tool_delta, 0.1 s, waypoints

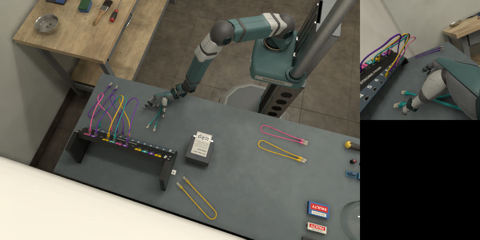R -203 1209 544, -45 36 -82, -87 1 48, 71, tips 16 -12 123, 15 105 124, 6 43 74. Base. Camera 2090, -5 93 38, 100 5 0

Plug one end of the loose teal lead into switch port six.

R501499502500500500492t499508502i500490501m500500500 B501500500
